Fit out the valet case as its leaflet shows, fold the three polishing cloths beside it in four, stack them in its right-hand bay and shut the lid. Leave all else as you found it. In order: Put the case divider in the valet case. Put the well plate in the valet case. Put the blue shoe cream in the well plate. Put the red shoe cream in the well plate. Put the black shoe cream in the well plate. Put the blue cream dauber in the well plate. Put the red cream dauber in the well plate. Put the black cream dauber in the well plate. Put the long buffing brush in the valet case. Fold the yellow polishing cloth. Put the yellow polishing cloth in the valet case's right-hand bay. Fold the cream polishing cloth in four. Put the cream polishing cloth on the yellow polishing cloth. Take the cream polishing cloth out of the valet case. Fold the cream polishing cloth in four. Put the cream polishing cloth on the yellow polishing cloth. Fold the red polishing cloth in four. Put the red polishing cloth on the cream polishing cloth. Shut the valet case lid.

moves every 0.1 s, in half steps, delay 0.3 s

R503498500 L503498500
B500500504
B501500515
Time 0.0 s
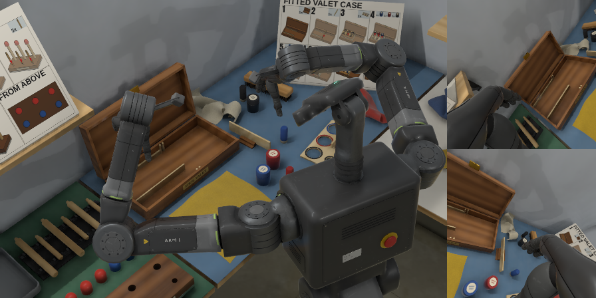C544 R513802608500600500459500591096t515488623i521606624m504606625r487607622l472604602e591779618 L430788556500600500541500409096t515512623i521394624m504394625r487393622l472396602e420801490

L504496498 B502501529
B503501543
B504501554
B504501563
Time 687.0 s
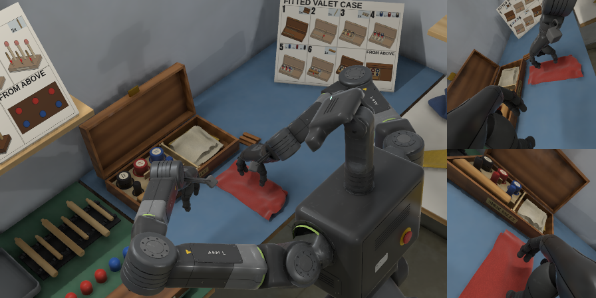C544 R500864595499600502430498571058t515510624i524583626m506583625r490540566l478539560e577808629 L458831546500600500481500402043t515482624i524424625m506424625r490460566l479460559e446768446

R500524500
R500520500
R503516500e498502499
R503510500
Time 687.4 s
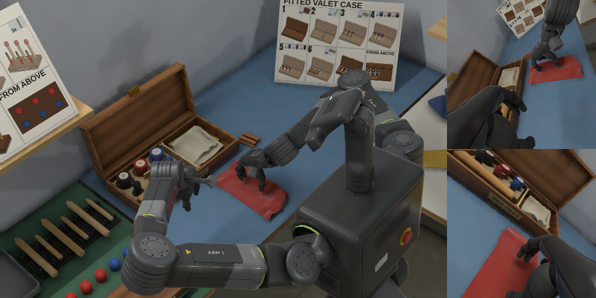C544 R499869595499600502430498571058t515510624i524583626m506583625r490540566l478539560e577812628 L458831546500600500481500402043t515482624i524424625m506424625r490460566l479460559e446768446

R501504498
hold
hold
hold
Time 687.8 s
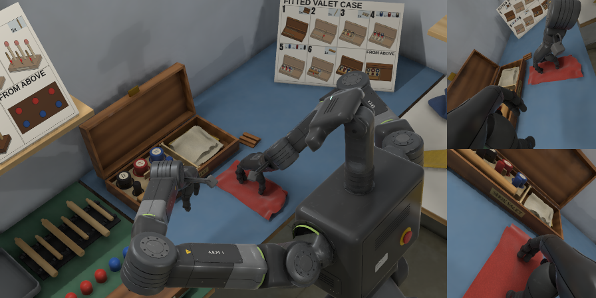C544 R499873595499600502430498571058t515510624i524583626m506583625r490540566l478539560e577813628 L458831546500600500481500402043t515482624i524424625m506424625r490460566l479460559e446768446

Rt500506500i500495500m500495500
hold
R502498501i500495500m500495500
Rt500504500i500495500m500495500
Rt500504500i500494500m500495500
Rt500504500i500494500m500495500
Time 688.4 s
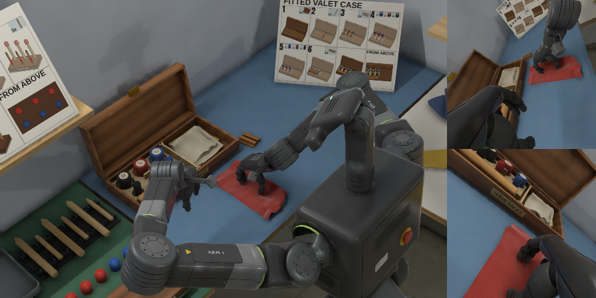C544 R499873595499600502430498571050t515514624i524579626m506579625r490540566l478539560e577813628 L458831546500600500481500402043t515482624i524424625m506424625r490460566l479460559e446768446

Rt500504500i500494500m500495500
Rt500504500i500494500m500495500
Rt500504500i500494500m500495500
Rt500505500i500494500m500495500
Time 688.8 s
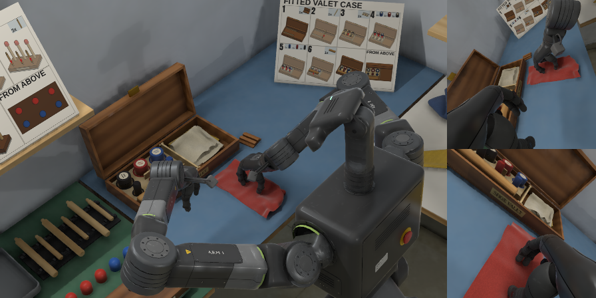C544 R499873595499600502430498571040t515518624i524572626m506574625r490540566l478539560e577813628 L458831546500600500481500402043t515482624i524424625m506424625r490460566l479460559e446768446

Rt500505500i500494500m500495500
Rt500505500i500494500m500495500
Rt500505500i500493500m500495500
Rt500505500i500493500m500495500
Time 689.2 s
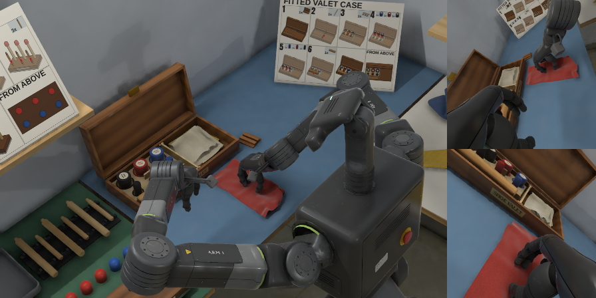C544 R499873595499600502430498571029t515522625i524565626m506567625r490540566l478539560e577813628 L458831546500600500481500402043t515482624i524424625m506424625r490460566l479460559e446768446

Rt500506500i499493500m500495500
Rt500506500i499493499m500495500
Rt500506500i500492499m500495500
Rt500506500i500493499m500494500
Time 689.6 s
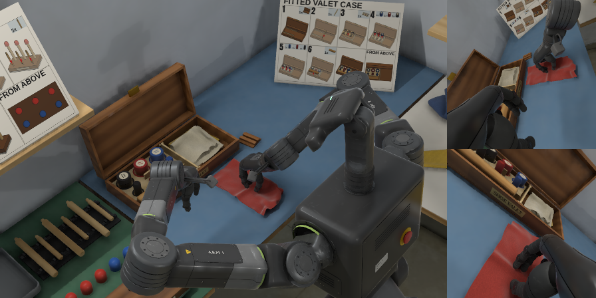C544 R499873595499600502430498571016t515528625i524557626m506561625r490540566l478539560e577813628 L458831546500600500481500402043t515482624i524424625m506424625r490460566l479460559e446768446

Rt500506500m500494500
Rt500507499m500494499
Rt500507499m500494499
Rt500507499m500495499
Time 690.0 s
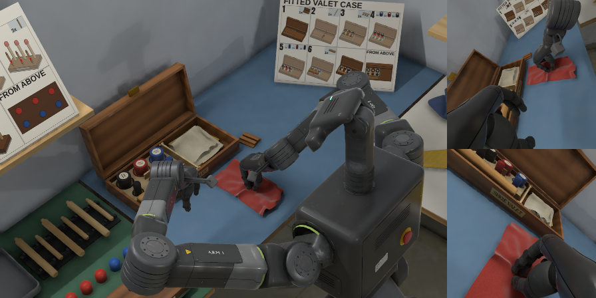C544 R499873595499600502430498571003t515534625i524549625m506555626r490540566l478539560e577813628 L458831546500600500481500402043t515482624i524424625m506424625r490460566l479460559e446768446

Rt500507500
Rt500508500
Rt500508499
Rt501511496i499496498m499495498l501500499
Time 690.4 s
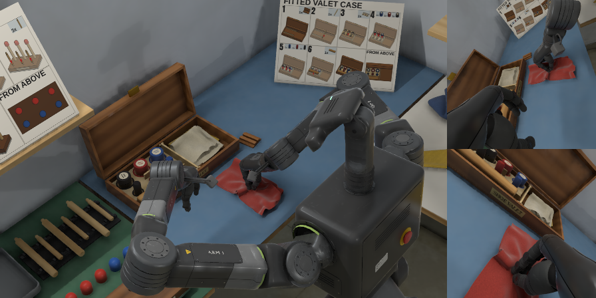C544 R499873595499600502430498571000t515538625i524547625m506549626r490540566l478539560e577813628 L458831546500600500481500402043t515482624i524424625m506424625r490460566l479460559e446768446

Rt502522491i497491496m499490495r500500497l501501498
Rt504532486i495487494m498486492l501500497
Rt504533485r500500497l501500497
Rr500500497l501500497
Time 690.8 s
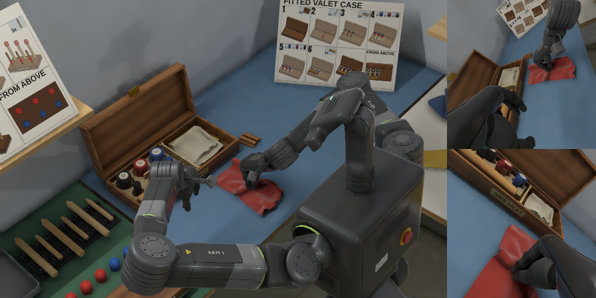C544 R499873595499600502430498571000t514541626i524547625m506548626r490540566l479539560e577813628 L458831546500600500481500402043t515482624i524424625m506424625r490460566l479460559e446768446

Ri496487494r500500497
Rr500500497l500500498
Rm498487492r500501497l500500498
Ri495488494l500500498
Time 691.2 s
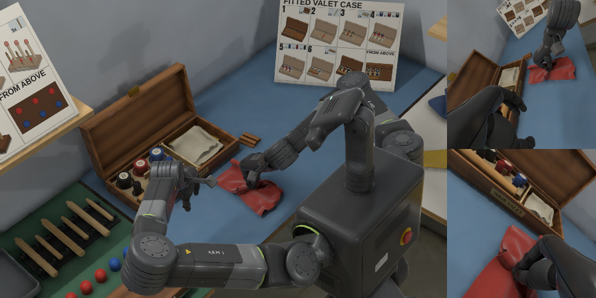C544 R499873595499600502430498571000t514542625i522547624m506546625r490540562l479539556e577813628 L458831546500600500481500402043t515482624i524424625m506424625r490460566l479460559e446768446

Rr500501497l500501498
R501496498
R500488500498500499500r500501498l500501499
R500478500l500501499
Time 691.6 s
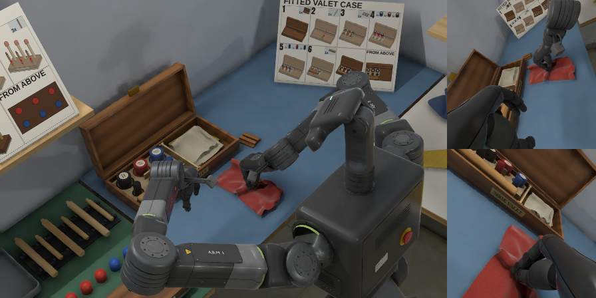C544 R499873595499600502430498571000t515543625i524546624m506546625r490541559l479539553e577813628 L458831546500600500481500402043t515482624i524424625m506424625r490460566l479460559e446768446

R500472503498500499500r500501499
R502476501r499501499l500501499
R502486501
hold
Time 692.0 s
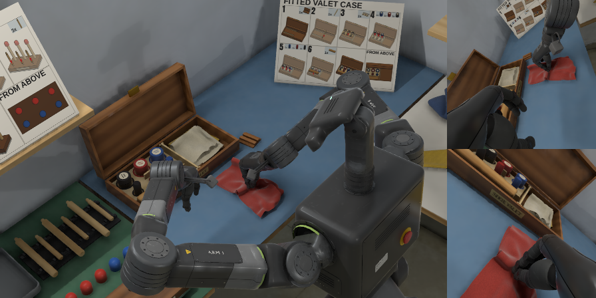C544 R499871595499600501430499571000t515544625i523548625m506546625r490542557l478541552e577812628 L458831546500600500481500402043t515482624i524424625m506424625r490460566l479460559e446768446

Rr500501500
Rt500499499i501502500m500505500r500499503l501499503
R501498498r500498506l501498505
Rr500498506l501498506
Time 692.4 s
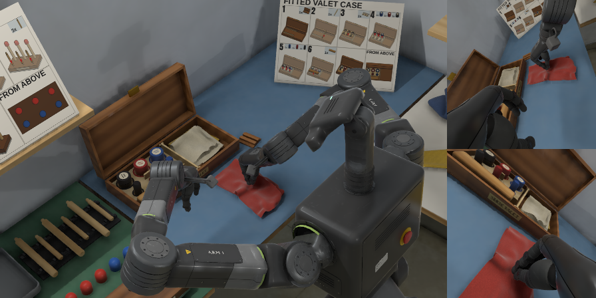C544 R499868595500600501430499571000t515544625i523548625m506546625r490543556l478542551e577811628 L458831546500600500481500402043t515482624i524424625m506424625r490460566l479460559e446768446

Rt500494501i501507502m501508502r500499504
R500498500t500481501i501519502m501519502r500500504l500500503
Rt500471500i500527500m500529500r500499503l500500502
Rt500475499i500523499m500522499r500500502l500500502
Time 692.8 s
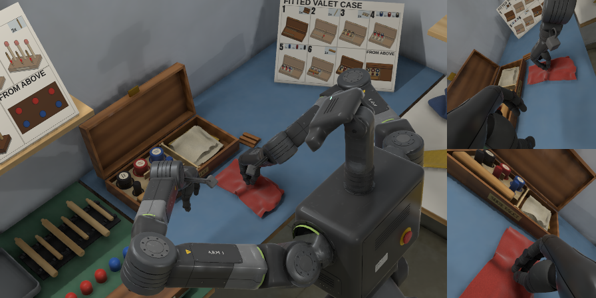C544 R499868595500600501430499571000t515542624i524551625m506550625r490541562l479539556e577811628 L458831546500600500481500402043t515482624i524424625m506424625r490460566l479460559e446768446

Rt500486499i499515499m500514499r500500502
Ri499507499r500500501
hold
hold
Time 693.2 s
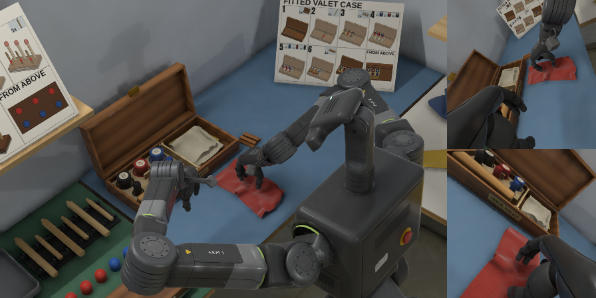C544 R498868595500600501430499571049t515514625i525578626m507579626r490540565l478539559e577811628 L458831546500600500481500402043t515482624i524424625m506424625r490460566l479460559e446768446

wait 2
R502496501
hold
R499496502
R499496502
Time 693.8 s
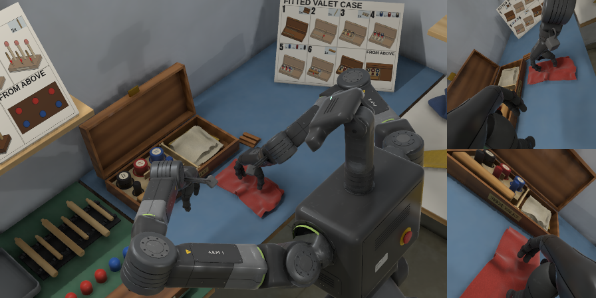C544 R498868595500600501430499571056t515511625i524583625m507582625r490540566l478539559e577811628 L458831546500600500481500402043t515482624i524424625m506424625r490460566l479460559e446768446

R497494500
R499494502
R499496502
R498496503
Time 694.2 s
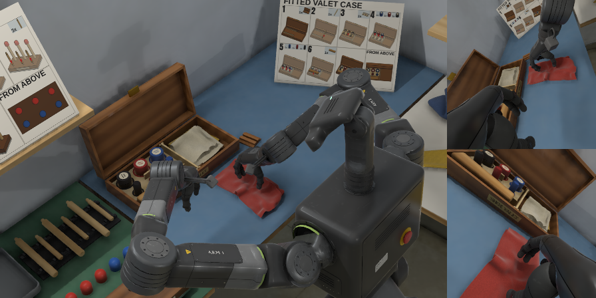C544 R498867596500600501430499571056t515511625i524583625m507582625r490540566l478539559e577810628 L458831546500600500481500402043t515482624i524424625m506424625r490460566l479460559e446768446

hold
R499496502
hold
R500496500
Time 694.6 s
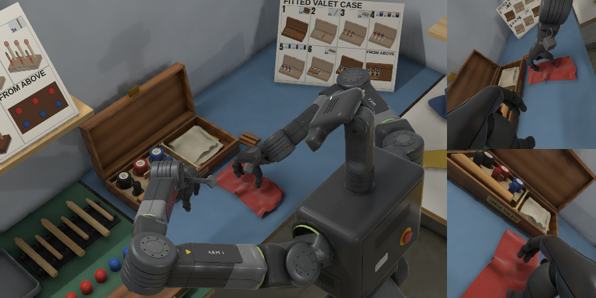C544 R497867596500600501430499571056t515511625i524583625m507582625r490540566l478539559e576810628 L458831546500600500481500402043t515482624i524424625m506424625r490460566l479460559e446768446

hold
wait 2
R502502501t500496500i500504500m500504500
R500506500t500495500i500505500m500505500
R500510500
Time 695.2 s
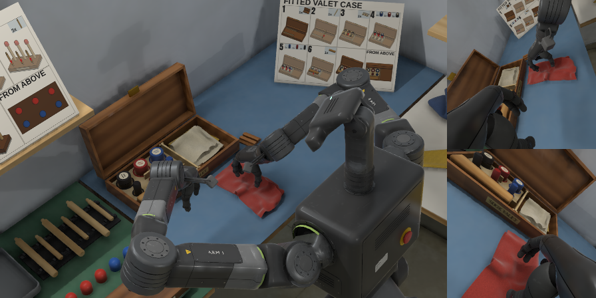C544 R497866596500600501430499571056t515511625i524583625m507582625r490540566l478539559e576810628 L458831546500600500481500402043t515482624i524424625m506424625r490460566l479460559e446768446

R500512500
R499516502
R499518502
R500516500
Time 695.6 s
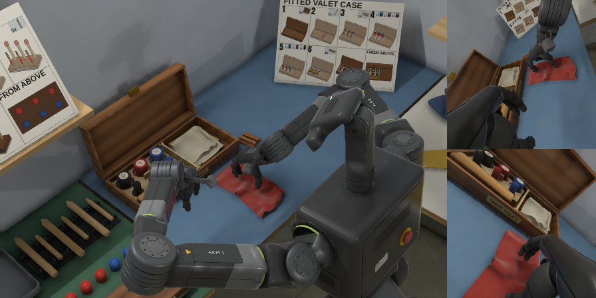C544 R496868597500600501430499571065t515507625i524587625m507587625r490540566l478539559e576811628 L458831546500600500481500402043t515482624i524424625m506424625r490460566l479460559e446768446

R503514500
R503510500
R503506500
hold
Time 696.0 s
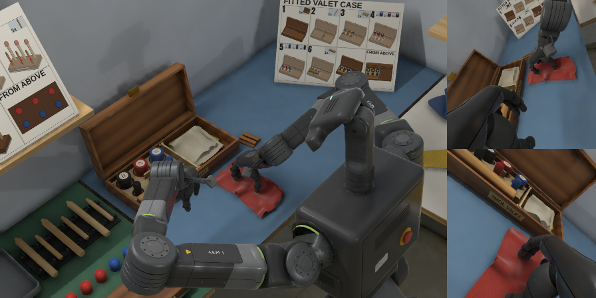C544 R496872597500600501430500571065t515507625i524587625m507587625r490540566l478539559e576813628 L458831546500600500481500402043t515482624i524424625m506424625r490460566l479460559e446768446

R501502498
Rm499501500
hold
R503502500
Rt500504500i500494500m500495500
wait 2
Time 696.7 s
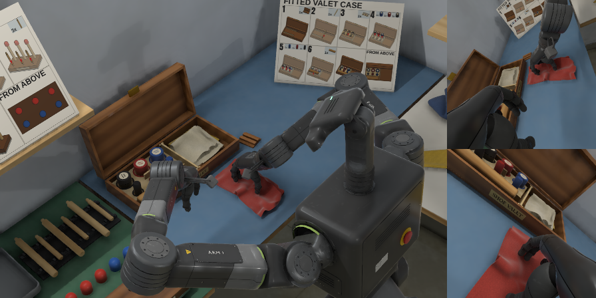C544 R496873597500600501430499571066t514506625i524587625m506587625r490540566l478539559e576814628 L458831546500600500481500402043t515482624i524424625m506424625r490460566l479460559e446768446

Rt501504500i500495500m500495500
Rt501504500i500495500m500495500
Rt501505500i500495500m500495500
Rt500505500i500495500m500495500
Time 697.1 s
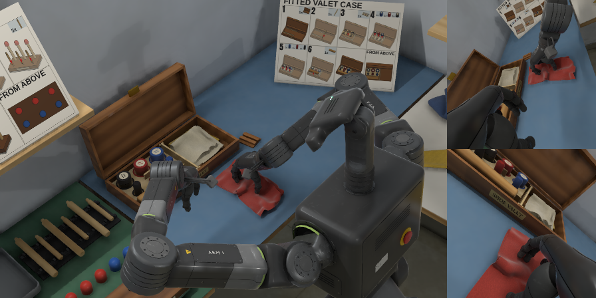C544 R496873597500600501430499571059t514508624i524582625m506582625r490540566l478539559e576814628 L458831546500600500481500402043t515482624i524424625m506424625r490460566l479460559e446768446

Rt500505500i500495500m500495500
Rt500505500i500495500m500495500
Rt500505500i500495500m500495500
Rt500505500i500495500m500495500
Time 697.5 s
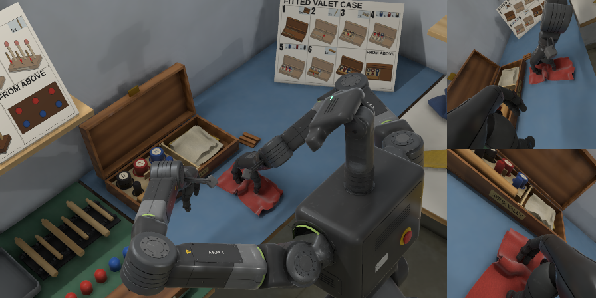C544 R496873597500600501430499571050t515511624i524576625m506576625r490540566l478539559e576814628 L458831546500600500481500402043t515482624i524424625m506424625r490460566l479460559e446768446

Rt500505500i500495500m500495500
Rt500506500i500495500m500495500
Ri500495500m500495500
Rt501506500i500495500m500495500
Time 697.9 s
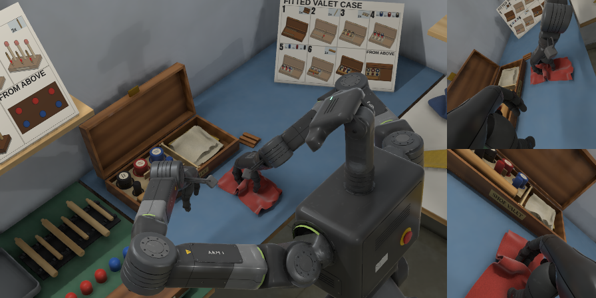C544 R496873597500600501430499571040t514515624i524570625m506570625r490540566l478539559e576814628 L458831546500600500481500402043t515482624i524424625m506424625r490460566l479460559e446768446

Rt501506500i500495500m500495500
Rt501506500i500495500m500495500
Rt500506500i500495500m500495500
Rt500506500i500495500m500495500
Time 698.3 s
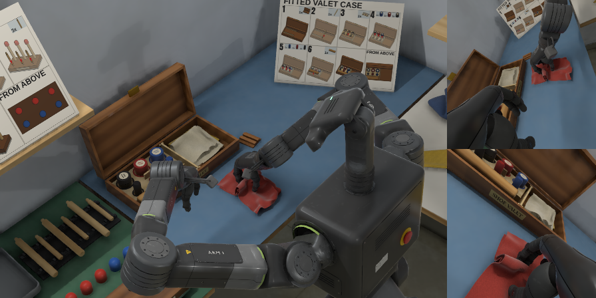C544 R496873597500600501430499571030t515519625i524563625m506564625r490540566l478539559e576814628 L458831546500600500481500402043t515482624i524424625m506424625r490460566l479460559e446768446

Rt500507500i500495500m500495500
Rt500507500i500495500m500495500
Rt500507500i500494500m500495500
Rt500507500i500494500m500495500
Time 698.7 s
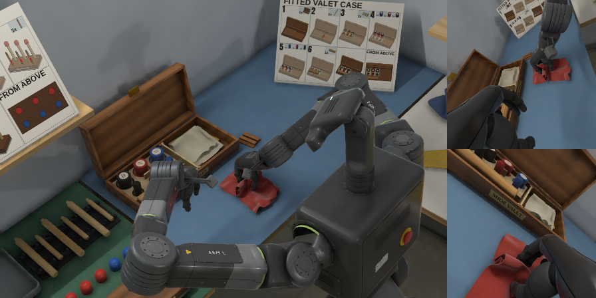C544 R496873597500600501430500571018t515525625i524557625m506558625r490540566l478539559e576814628 L458831546500600500481500402043t515482624i524424625m506424625r490460566l479460559e446768446

Rt500508499i500494499m500495500
Rt501508499i499494498m500495499
Rt501509499m500495499
Rt502513496i498494498m500495497r500500499l501500499
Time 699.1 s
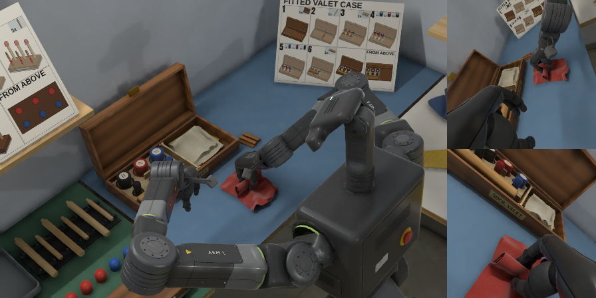C544 R496873597500600501430499571006t514531625i524552626m506552626r490540566l478539559e576814628 L458831546500600500481500402043t515482624i524424625m506424625r490460566l479460559e446768446

Rt503524492i496490496m499491495r500500497l501500497
Rt504532486i495485493m498487492
Rr500500497l501500497
Rr500500497l501500498
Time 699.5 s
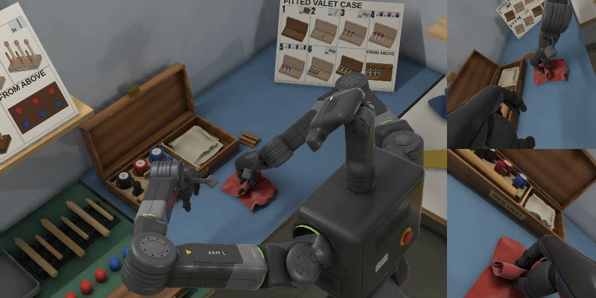C544 R496873597500600501430499571000t514534625i524549625m506549625r490540565l479539559e576814628 L458831546500600500481500402043t515482624i524424625m506424625r490460566l479460559e446768446

Ri497485493l500500498
Rr500500497l500500498
R503498500m497487493l500500498e499492502
R503490500t504532486r500501497l500501498
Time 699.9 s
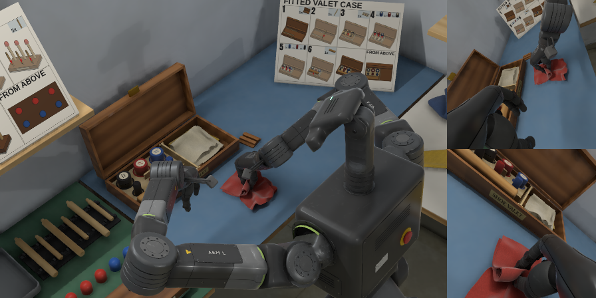C544 R496873597500600501430499571000t514534625i521548625m507549625r490540561l479539555e576814628 L458831546500600500481500402043t515482624i524424625m506424625r490460566l479460559e446768446

R503480500m497486492l500501498
R502470501r500501498
R503462500r500501498l500501499 L503498500
R502456501
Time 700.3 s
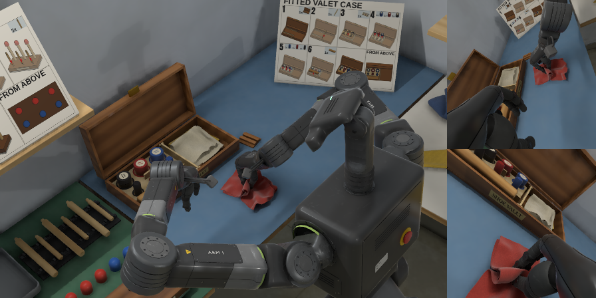C544 R496872597500600501430500571000t514534625i524547625m507548625r490540558l479540553e575813628 L458831546500600500481500402043t515482624i524424625m506424625r490460566l479460559e446768446

R502452501r500501499l500501499
R503454500r500502499
R502456501500498500500e502472501
R500456503e502470501
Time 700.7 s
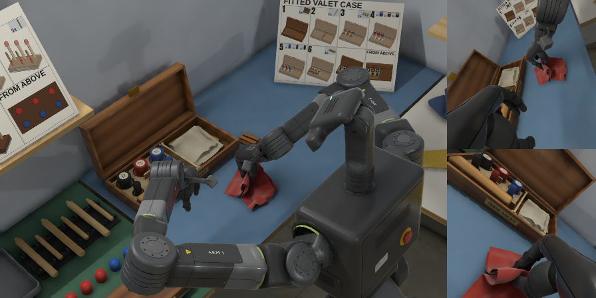C544 R496864597500600501430499571000t514534625i524547625m506548625r490541556l478541551e576809628 L458831546500600500481500402043t515482624i524424625m506424625r490460566l479460559e446768446

R498456506
R495458509
R493462515500498500500
R491464518
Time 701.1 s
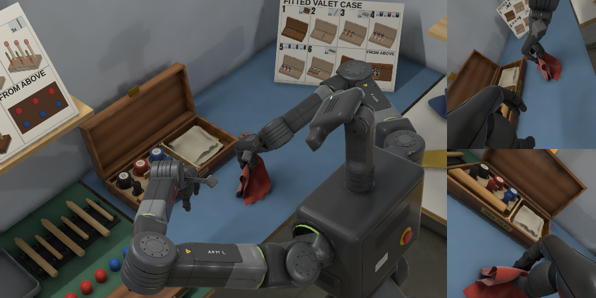C544 R496855597500600501429499570000t514534625i524547625m506548625r490543556l478542551e576804629 L458831546500600500481500402043t515482624i524424625m506424625r490460566l479460559e446767446

R488466521
R486468524502498501500
R485468526
R485468526502498501500
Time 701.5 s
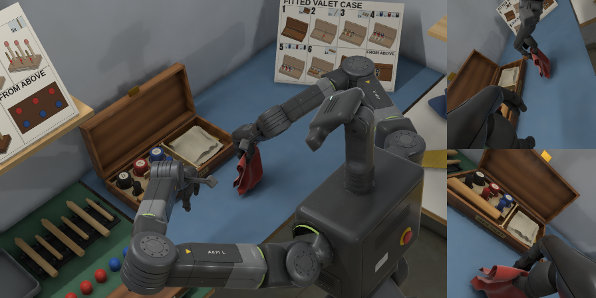C544 R494848601500600501428499570000t514534625i524547625m506548625r490543556l478542551e577800629 L458831546500600500481500402043t515482624i524424625m506424625r490460566l479460559e446767446

R486470524
R487472523502498501500
R490476520
R493482515
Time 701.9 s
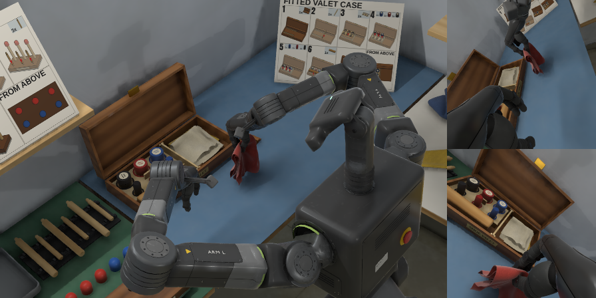C544 R490842606500600502427499569000t514534625i524547625m506548625r490543556l478542551e577797629 L458831546500600500481500402043t515482624i524424625m506424625r490460566l479460559e446767446

R497490508
hold
hold
hold
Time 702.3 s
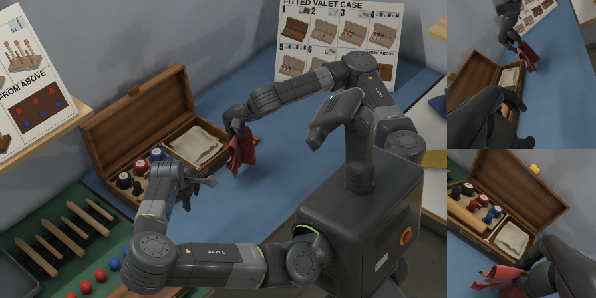C544 R488837610499600502427498568000t514534625i524547625m506548625r490543556l478542551e577796629 L458831546500600500481500402043t515482624i524424625m506424625r490460566l479460559e446767446

hold
hold
hold
hold
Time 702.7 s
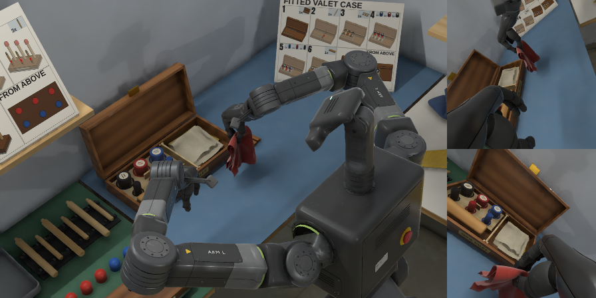C544 R488837610499600502427498568000t514534625i524547625m506548625r490543556l478542551e577795629 L458831546500600500481500402043t515482624i524424625m506424625r490460566l479460559e446767446

hold
hold
hold
hold
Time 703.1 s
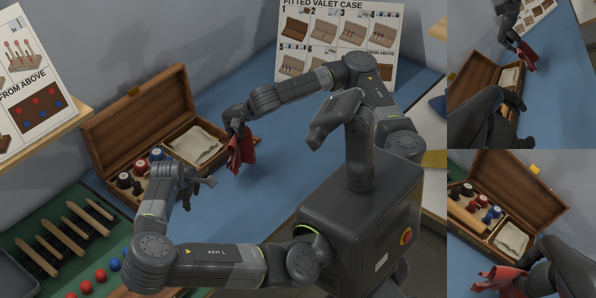C544 R488837610499600502427498568000t514534625i524547625m506548625r490543556l478542551e577795629 L458831546500600500481500402043t515482624i524424625m506424625r490460566l479460559e446767446

hold
R496498505
R491500508e496494499
R486502512
R482504516
R476504521499498502500
R471506528
R468506528
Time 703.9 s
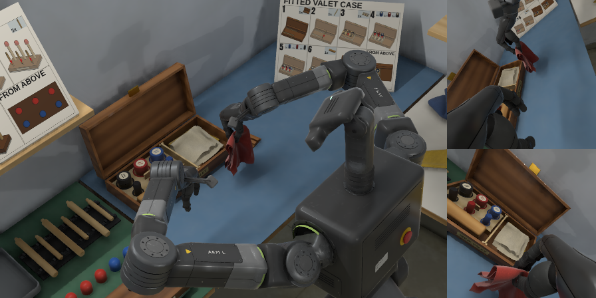C544 R486838612499600502427498568000t514534625i524547625m506548625r490543556l478542551e576795629 L458831546500600500481500402043t515482624i524424625m506424625r490460566l479460559e446768446

R468508528
R469508527502500501500
R471510528
R472512526503500502500
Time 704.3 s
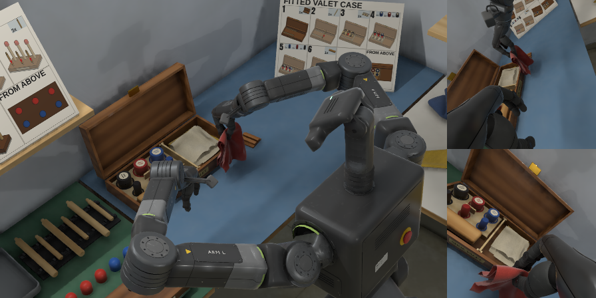C544 R479840617499600501426498568000t514534625i524547625m506548625r490543556l478542551e573796628 L458831546500600500481500402043t515482624i524424625m506424625r490460566l479460559e446767446

R473514527e484504495
R472516526502500504500
R472516526502500504500
R473518527505500504500
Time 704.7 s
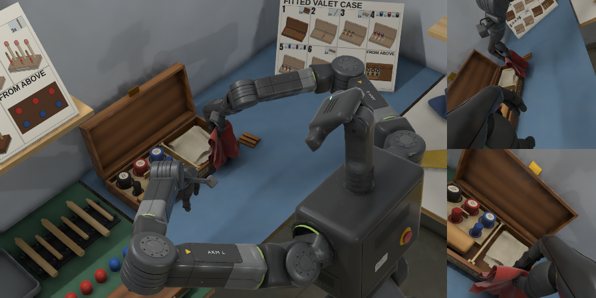C544 R473842623499600502427497568000t514534625i524547625m506548625r490543556l478542551e569798627 L458831546500600500481500402043t515482624i524424625m506424625r490460566l479460559e446767446

R473516527505500504500
R475518526503500505500
R476520524503500505500
R476520524503500505500
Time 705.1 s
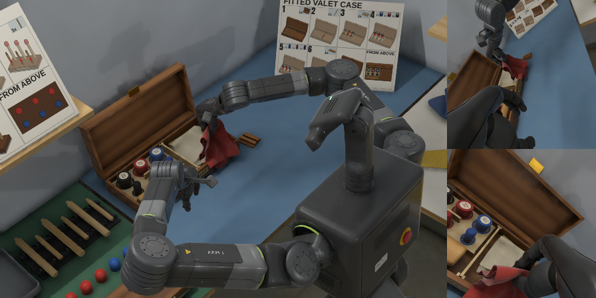C544 R466846629497600504426495568000t514534625i524547625m506548625r490543556l478542551e565800625 L458831546500600500481500402043t515482624i524424625m506424625r490460566l479460559e446768446

R476522524503500505500
R476524524506500505500
R476524524506502505500e480510490
R477524523505500507500
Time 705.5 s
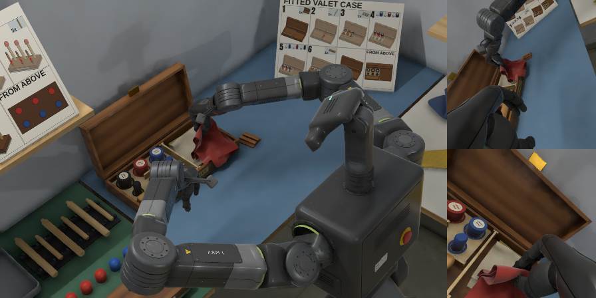C544 R460850634494600506427491567000t514534625i524547625m506548625r490543556l478542551e561803624 L458831546500600500481500402043t515482624i524424625m506424625r490460566l479460559e446768446

R478524521507500508500
R482522519507500508500
R485518516507500508500
R490514513505500507500
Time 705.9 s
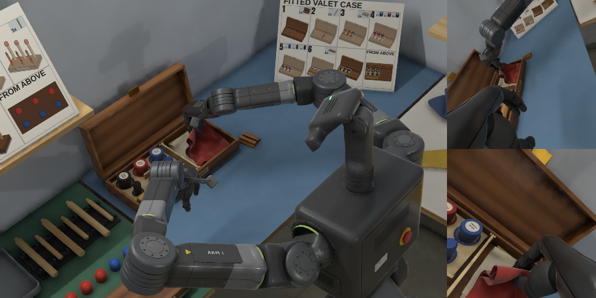C544 R454856640490599510427486567000t514534625i524547625m506548625r490543556l478542551e557806622 L458831546500600500481500402043t515482624i524424625m506424625r490460566l479460559e446768446

R494508508503500505500
R498502503
hold
hold
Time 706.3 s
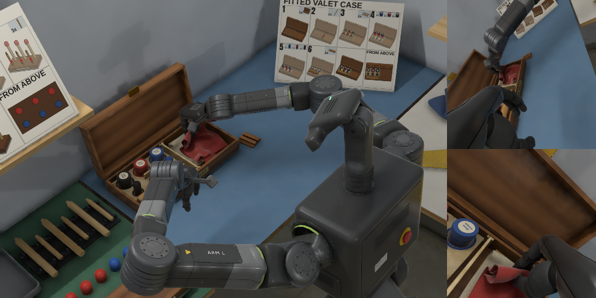C544 R451861643486598514428480566000t514534625i524547625m506548625r490543556l478542551e555810620 L458831546500600500481500402043t515482624i524424625m506424625r490460566l479460559e446768446

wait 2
R505490497
R508480493497500498500
R510468490497500495500
R514460488495500493500
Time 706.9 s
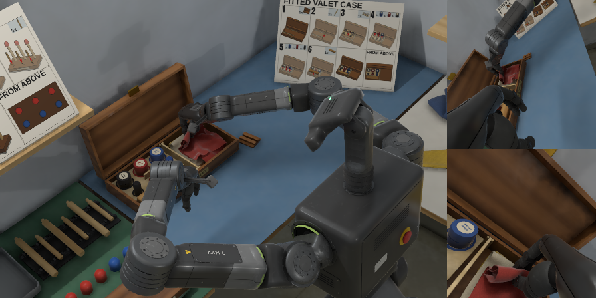C544 R450861644485598514428479566000t514534625i524547625m506548625r490543556l478542551e555810620 L458831546500600500481500402043t515482624i524424625m506424625r490460566l479460559e446768446

R521452483495500493500
R527448478493500492500e514466508
R531446473492500494500e515464510
R532446472492500494500
